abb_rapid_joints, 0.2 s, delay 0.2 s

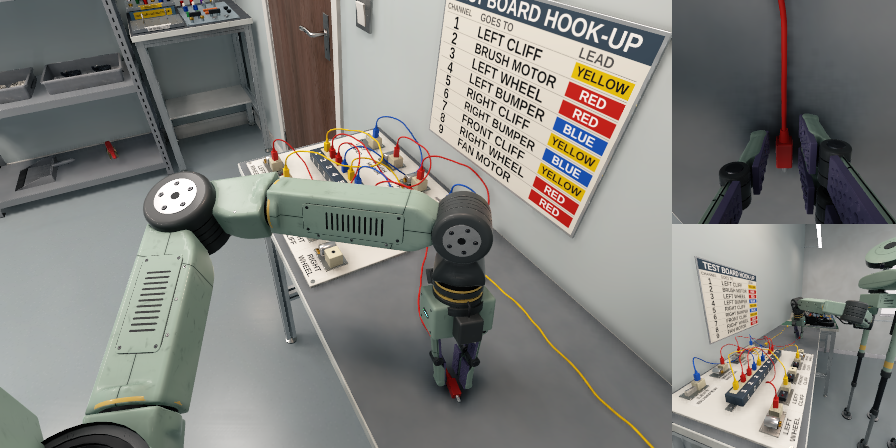R joints -57 103 82 112 63 87 -116, 646 -54 26, -12 -20 -97, 87 -50 0, 22. Torso joints 584. Base. Camera 337 -190 593, 46 59 -66, 77 -64 -4
MoveAbsJ [-57.1,103.2,81.8,111.8,62.5,86.5,-115.8], vmax, fine, tool0;
g_MoveTo 22.0;
Set_torso [584.3];
Set_base [0.0,0.0,0.0];

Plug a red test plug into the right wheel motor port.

MoveAbsJ [-57.0,103.2,82.3,111.9,62.9,86.3,-115.9], vmax, fine, tool0;
